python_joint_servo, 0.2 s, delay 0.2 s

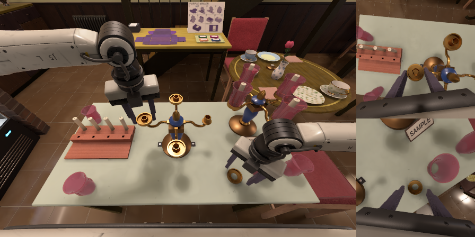R joints 89 60 -114 134 -108 73 121, 302 -228 51, 0 0 -100, -70 -71 0, 76. L joints 101 34 -95 110 -89 88 90, 446 122 201, 14 3 -99, 26 -97 0, 57. Torso joints 349. Base. Head 0 50. Camera 147 0 553, 64 0 -77, 0 -100 0
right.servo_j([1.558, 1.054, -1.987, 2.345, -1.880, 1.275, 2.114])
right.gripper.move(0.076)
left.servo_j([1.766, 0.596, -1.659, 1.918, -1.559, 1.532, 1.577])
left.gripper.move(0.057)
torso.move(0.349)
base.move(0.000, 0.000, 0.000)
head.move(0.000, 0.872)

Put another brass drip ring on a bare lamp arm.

left.servo_j([1.755, 0.596, -1.666, 1.921, -1.573, 1.523, 1.580])
left.gripper.move(0.071)
